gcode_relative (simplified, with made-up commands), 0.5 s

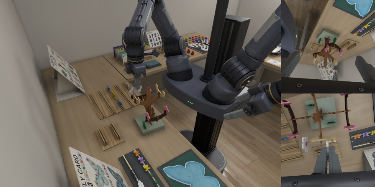R 450 -29 289, 0 -1 -100, 27 96 -1, 4. L 283 328 313, 18 -66 -73, 97 26 0, 110. Base. Camera 816 547 731, -45 -68 -58, -82 57 -4

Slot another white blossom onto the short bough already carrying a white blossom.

T1 G91 G1 X2.2 Y7.3 Z-15.3 A0.2 B-0.2 C2.1 S0.0
T2 G91 G1 X-0.3 Y0.0 Z0.0
